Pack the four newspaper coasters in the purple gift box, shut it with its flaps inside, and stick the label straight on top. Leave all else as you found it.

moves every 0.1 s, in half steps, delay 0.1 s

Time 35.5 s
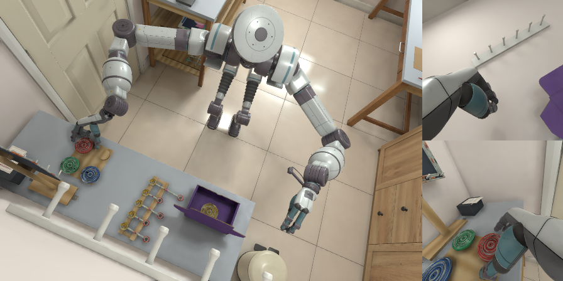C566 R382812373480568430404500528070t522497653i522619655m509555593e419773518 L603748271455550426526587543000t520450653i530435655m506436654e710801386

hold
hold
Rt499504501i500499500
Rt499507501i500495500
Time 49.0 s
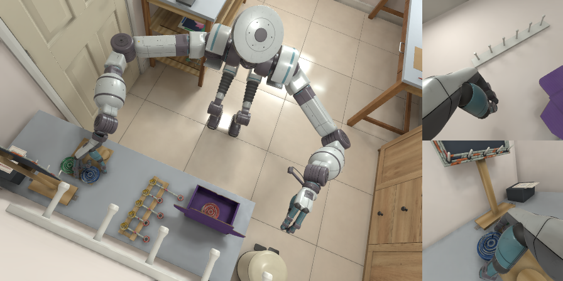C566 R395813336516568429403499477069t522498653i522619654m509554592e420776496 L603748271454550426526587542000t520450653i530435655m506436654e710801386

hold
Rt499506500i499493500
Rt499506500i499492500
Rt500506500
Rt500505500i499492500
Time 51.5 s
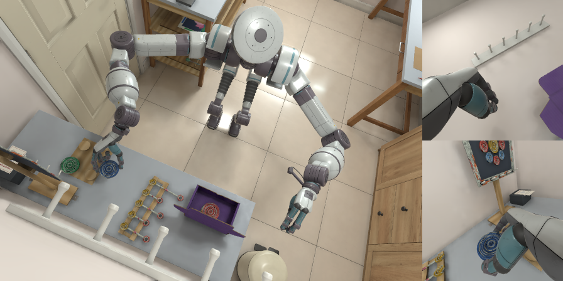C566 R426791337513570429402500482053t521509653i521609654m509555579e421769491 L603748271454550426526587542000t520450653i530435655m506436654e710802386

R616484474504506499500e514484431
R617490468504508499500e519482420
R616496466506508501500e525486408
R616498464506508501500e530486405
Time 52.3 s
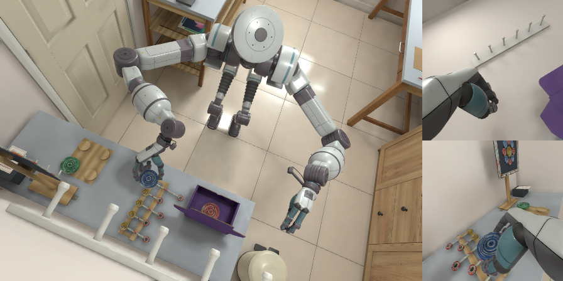C566 R475788324505573432400501494053t521508653i521609654m509555579e433763457 L603748271455550426526587543000t520450653i530435655m506436654e710801386

R612498464504508502500e560488398
R612498464504508502500e564488403
R614498463504508499500e572488402
R614496463504508499500e579484404
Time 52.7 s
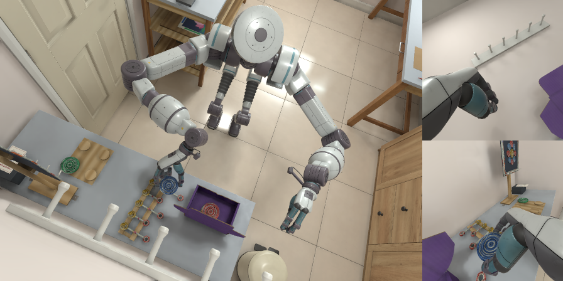C566 R498788317501575434400501500053t520508654i521608655m509555579e446760437 L603747271455550426526587542000t520450653i530435655m506436654e710801386

R613498466506508501500e583486409
R612498464504508502500e588486413
R611498463503508500500e593490417
R611502463503508500500e595494423
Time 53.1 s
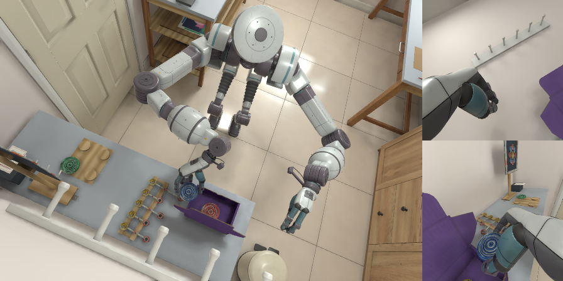C566 R520788310497577436400500505053t520508654i521608655m509555579e463758419 L603748271455550426526587543000t520450653i530435655m506436654e710801386

R607504461504508499500e598498428
R599510459503508500500t501509500e597500436
R589518456503506500500e594508443
R568520464503506500500e576506458
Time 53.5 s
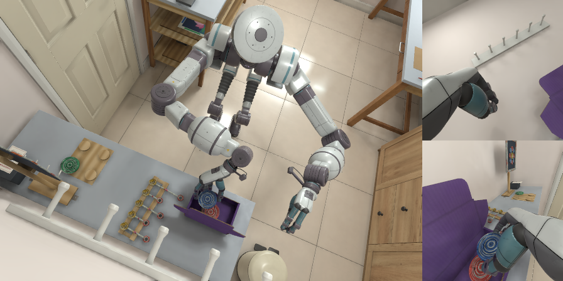C566 R537790303494579438401500510053t520508654i521608655m509555579e483758406 L603747271455550426526587542000t520450653i530435655m506436654e710801387

R538514478e544508476
R511504492e514502492
R500500500
hold
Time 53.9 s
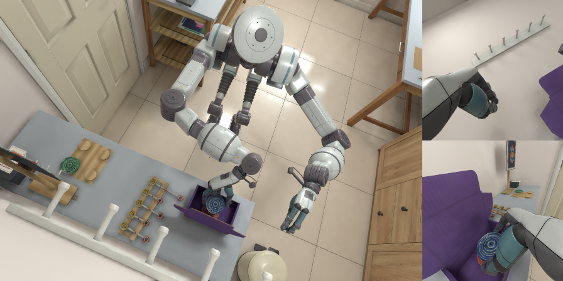C566 R542792300493579439401500512053t520508654i521608655m509555579e489758403 L603748271455550426526587543000t520450653i530435655m506436654e710801386

hold
hold
R493528487
R487554475
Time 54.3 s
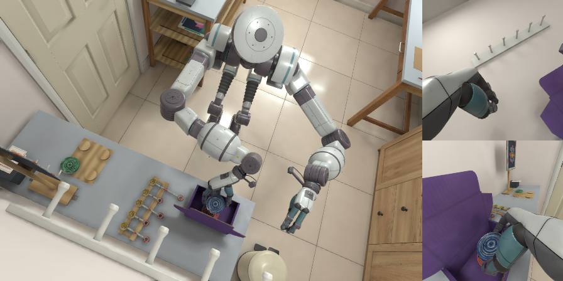C566 R542793299493579439401500512053t521508654i521608655m509555579e489759403 L603747271454550426526587542000t520450653i530435655m506436654e710801386

R485570469e505536494
R489562474e504530495
R496546483e503520498
R497534492
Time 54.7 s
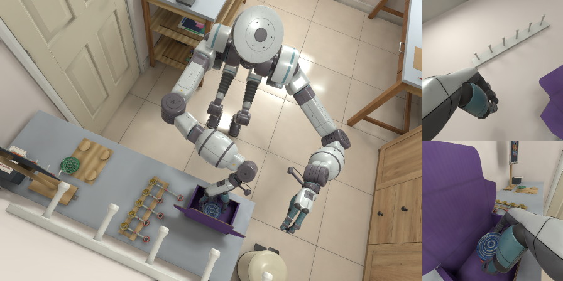C566 R540806294493579439401500512053t521508654i521608655m509555579e490766402 L603748271455550426526587543000t520450653i530435655m506436654e710801386

R499522496
R499524498t501506500i500494500
R499518498t500502500i500498500
Rt500499500i500501500
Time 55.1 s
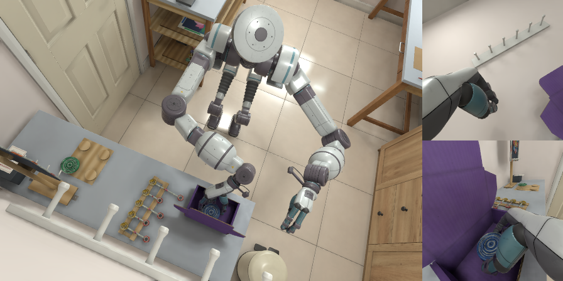C566 R540810293493579439401500512054t521508654i521609655m509555579e491768402 L603748271455550426526587543000t520450653i530435655m506436654e710801387

hold
Rt500499500i500501500
Rt500499500i500501500
Rt500497500i500503500
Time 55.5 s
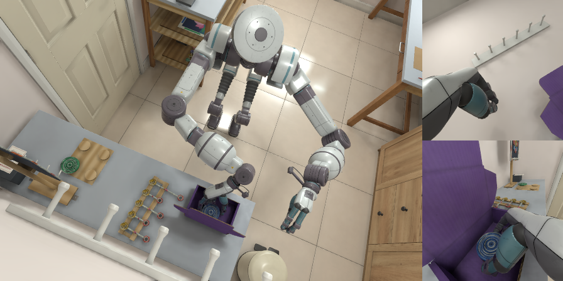C566 R540810293493579439401500512056t521506654i521611655m509555579e490768402 L603747271455550426526587542000t520450653i530435655m506436654e710801387

Rt500494500i500506500m500499504
Rt500494500m500500507
Rm500500507
Rt501498500m500500508
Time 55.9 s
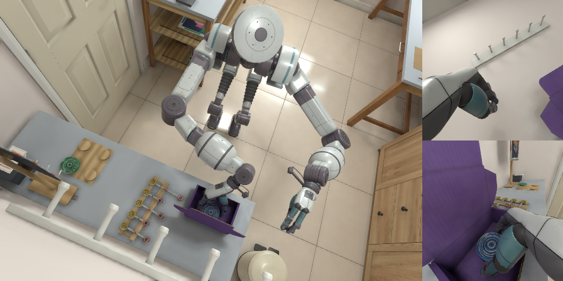C566 R540810293493579439401500512065t520500654i521616655m509555586e490768402 L603748271455550426526587542000t520450653i530435655m506436654e710801387

Rm500499506
Rm500500505
hold
hold
R501472502
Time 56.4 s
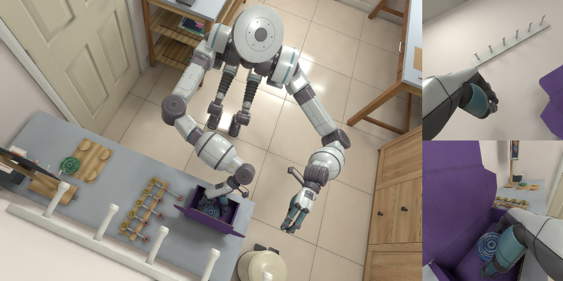C566 R540810293493579439401500512066t521499654i521616655m509555592e490768402 L603748271455550426526587542000t520450653i530435655m506436654e710801387

R503442508t500498500i500503500e498466504
R507416524t500497500e491450509
R506414543
R477426553498502501500t500498500i500501500
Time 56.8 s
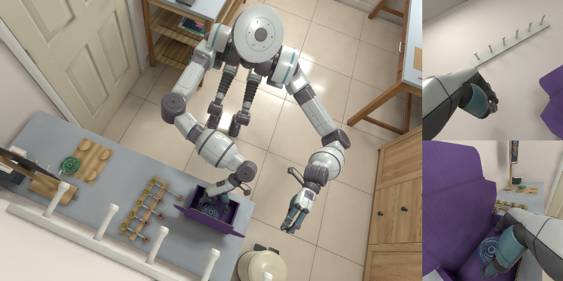C566 R541798297493579439401500511070t521497654i521619655m509555593e489761403 L603748271454550426526587542000t520450653i530435655m506436654e710801387

R440444557e432476539
R408468553497504500500e414484552
R394484548e408490561
R388496543497504500500e410498564
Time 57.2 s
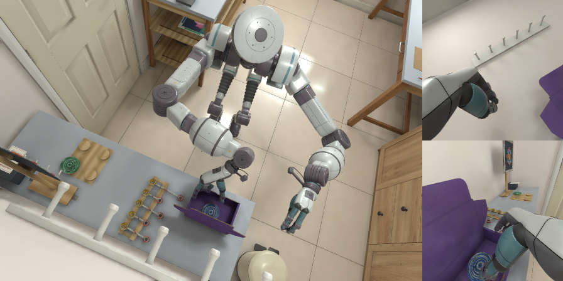C566 R528788307492577437401500513072t521495653i521620655m509555593e473757412 L603748271454550426526587542000t520450653i530435655m506436654e710801387

R389500540e414504566
R389504537498502501500e420510564
R389502537498502501500e422506570
R389504537498504501500e428508571
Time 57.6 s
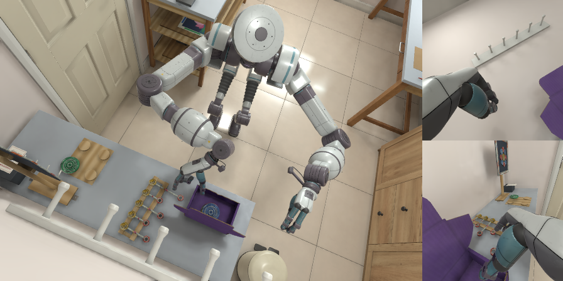C566 R503788316490576436401500515072t521495653i521620655m509555593e456759426 L603748271454550426526587543000t520450653i530435655m506436654e710802386

R389498537496504501500e431502576
R390502539e437508574
R389502537498502501500e440508577
R389502537498504501500e446510576
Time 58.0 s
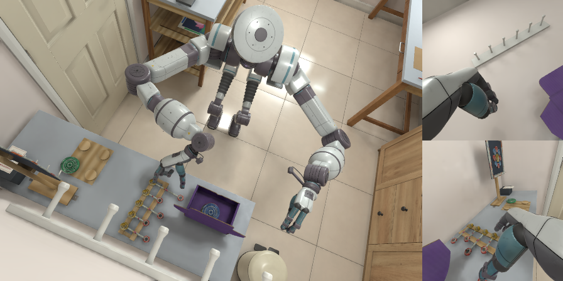C566 R483788322489575435401500516072t521495653i521620655m509555593e443760441 L603747271454550426526587542000t520450653i530435655m506436654e710801387

R389504537e448510579
R390502539496502501500e452510581
R390502539496502501500e456510580
R390502539497504500500e461508579
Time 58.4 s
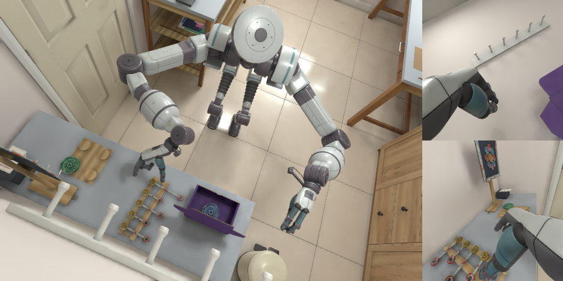C566 R461788329488574433402500518072t521495653i521620655m509555593e432762457 L603748271454550426526587542000t520450653i530435655m506436654e710801387

R389502537497504500500e466510576
R389500537e469512576
R390502539497502502500e471514577
R390502539497502502500e477512571
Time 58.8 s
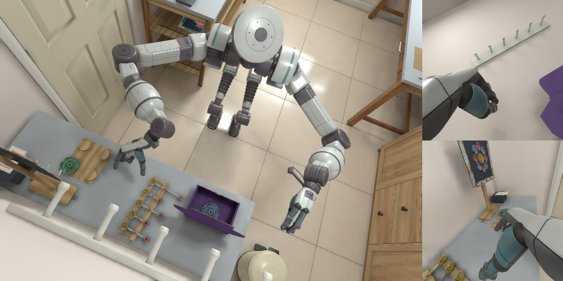C566 R438789337486573433402500520072t521495653i521620655m509555593e426764473 L603748271454550426526587543000t520450653i530435655m506436654e710801387

R392502538496504501500e480510568
R389506537e482514567
R391508536496504501500e485510565
R395512536e487514558
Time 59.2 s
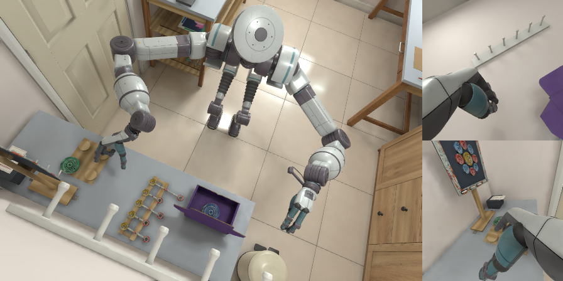C566 R416790344485571431402500522072t521495653i521620655m509555593e422766486 L603748271454550426526587542000t520450653i530435655m506436654e710801386

R400510532497502502500e491508553
R404518531498502501500
R409518528496502501500
R414530527
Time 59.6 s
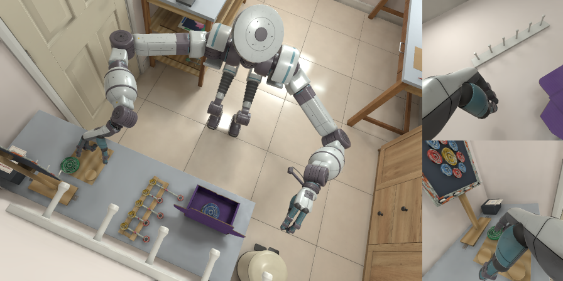C566 R396792350483570431403500523072t521495653i521620655m509555593e420769495 L603747271454550426526587542000t520450653i530435655m506436654e710801387

R413528526498502501500
R413530526498502501500e497506527
R419528524e497504524
R446520517497502502500
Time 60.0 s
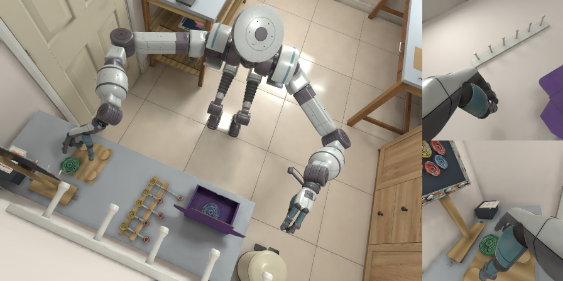C566 R378798355483569430403500524072t521495653i521620655m509555593e419771501 L603748271454550426526587542000t520450653i530435655m506436654e710801387

R474508509498502501500
hold
hold
hold
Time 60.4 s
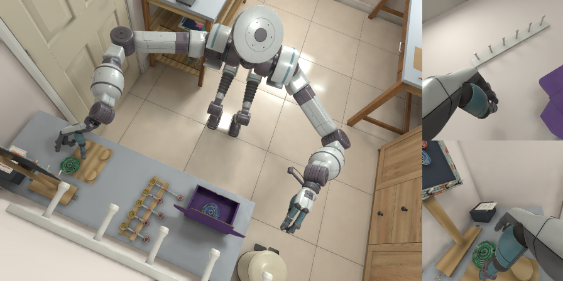C566 R373800357482568429403500525072t521495654i521620655m509555593e419771502 L603747271455550426526587542000t520450653i530435655m506436654e710801386

hold
R496522481
R495540462
R495554452
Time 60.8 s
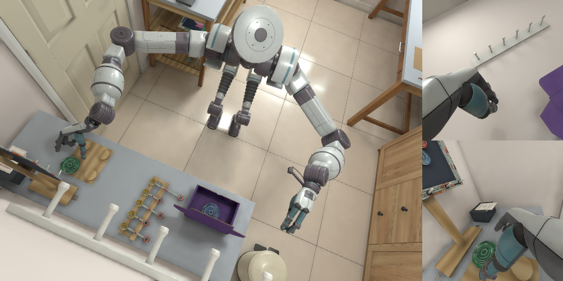C566 R372804353482569429403500525072t521495654i521620655m509555593e419772499 L603747271455550426526587542000t520450653i530435655m506436654e710801386

R494548457t500501500i500499500
R495540472i500498500
R496530483t500505501i500494501m500500497e503502483
R499518491t500499500i500499500m500500501
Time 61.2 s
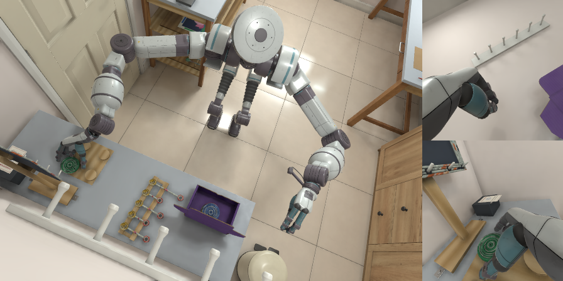C566 R371812347482569430403500525068t521497654i521617655m509555592e420774492 L603748271455550426526587543000t520450653i530435655m506436654e710801386

Rt500500499i500502500m500500501
hold
Rt499499500i500499500
Rt499503500i500496500
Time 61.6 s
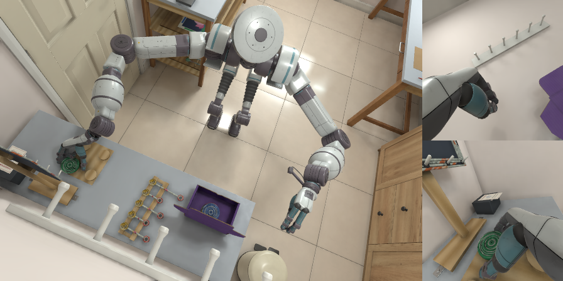C566 R371813346482568429403500525069t522497653i521619655m509555593e420774492 L603747271454550426526587542000t520450653i530435655m506436654e710801386

Rt499506500
Rt499504500i500497500
Rt499506500i500497500
Rt499506500i500497500
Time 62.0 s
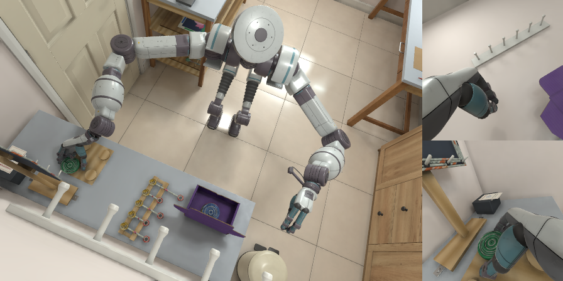C566 R371813346482568429403500525064t522500653i521614655m509555593e420774491 L603748271455550426526587542000t520450653i530435655m506436654e710801386

Ri500497500
Rt498506500i500496500
Rt498506500
Ri500496500
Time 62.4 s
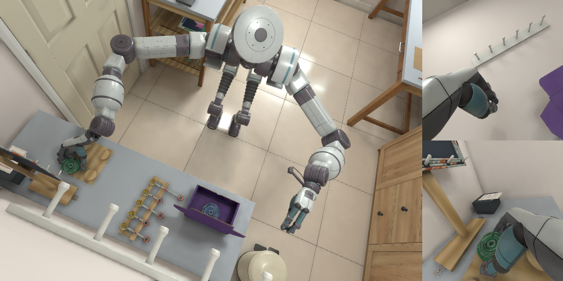C566 R371813346482568429403500525058t523504653i521610655m509555593e420774491 L603748271455550426526587542000t520450653i530435655m506436654e710801386

Rt498506500i500496500
Ri500501500
Rt499504500i501499500
Rt499508500i501494500m500500496
Ri501493500
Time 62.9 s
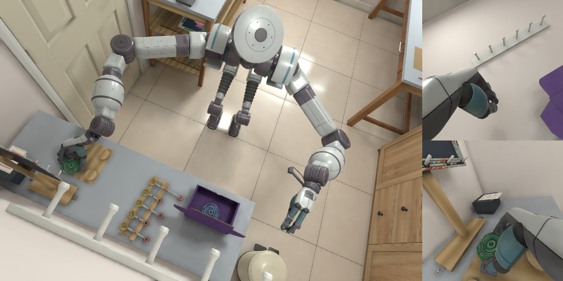C566 R371813346482568429403500525055t523506653i522609655m509555593e420774491 L603748271454550426526587542000t520450653i530435655m506436654e710801386

Rt499509500i500492500m500500496
Rt499510500m500500496
Rm500500496
Rm500500496
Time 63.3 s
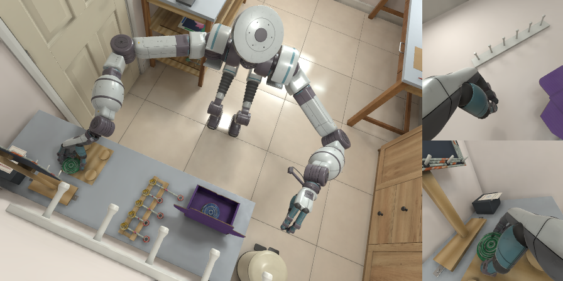C566 R371813346482568429403500525054t523507653i521607655m509555586e420774492 L603748271454550426526587542000t520450653i530435655m506436654e710801386

Rm500500496
R498492501
R500476503t498509500m500500496
R508452504
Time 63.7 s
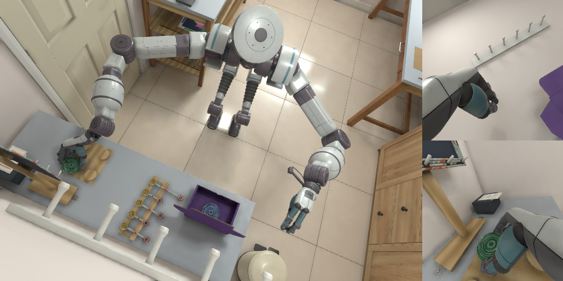C566 R371811347482569429403500525053t522507653i521607655m509555582e420774492 L603748271454550426526587543000t520450653i530435655m506436654e710801386

R524430510
R551424510t501509500m500501498
R582436505500498500500e500476510
R604454497502498499500
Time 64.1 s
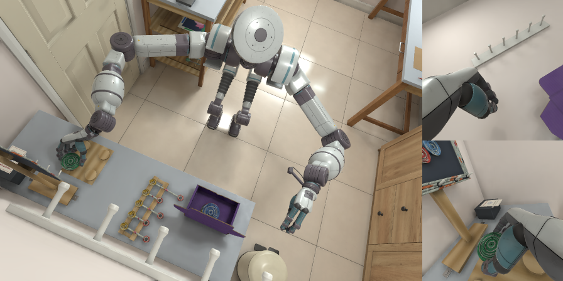C566 R378799348482568429403500525054t521507653i521608655m509556579e420770494 L603747271454550426526587542000t520450653i530435655m506436654e710801387

R612462491502498499500
R616470486502498499500
R616476481503496500500e506486467
R617482475e509480457
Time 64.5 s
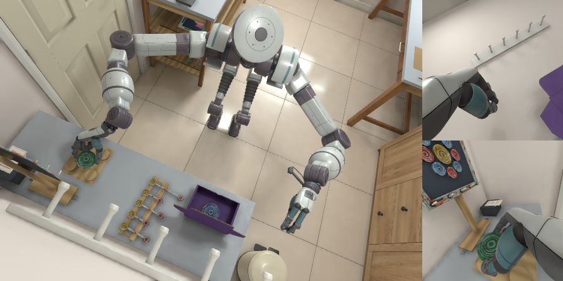C566 R400791347483569429403500524054t522508653i521608655m509556578e421768491 L603748271455550426526587542000t520450653i530435655m506436654e710801387

R617486471503496498500
R616490466
R614498463503496498500e517488431
R614498460e521486426
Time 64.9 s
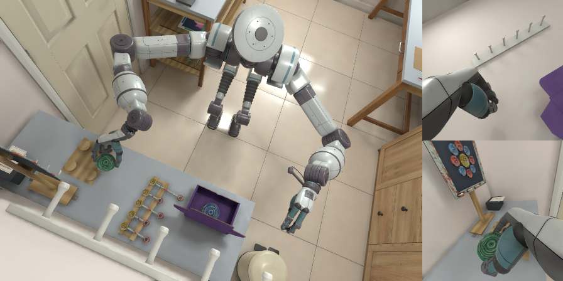C566 R423789342484570430402500522054t522508653i521608655m509556578e423765479 L603747271455550426526587542000t520450653i530435655m506436654e710801387

R614498460503498500500e524486424
R614498460503498500500e527490421
R613500461502496499500e532488421
R613500461502496499500e535490421
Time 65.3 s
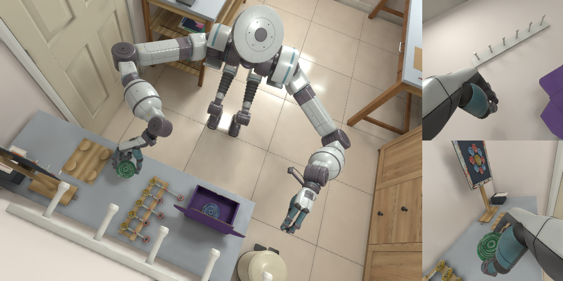C566 R446789334485571431402499520054t522508653i521608655m509556578e429763464 L603747271455550426526587542000t520450653i530435655m506436654e710801387

R611498460502496499500e540494418
R613498461t502508500e542494418
R613498461503498500500e548490416
R613496461503498500500e551490420
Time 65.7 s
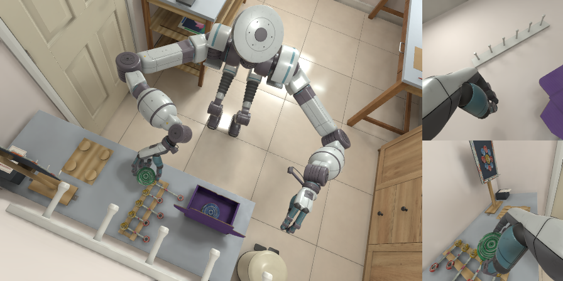C566 R469788327487571431402500518054t523507653i521608655m509556578e438761448 L603748271455550426526587543000t520450653i530435655m506436654e710801386

R611498463502496499500e555492422
R610498461502496499500e561494420
R613498461e565492422
R613500461502498499500e569492424
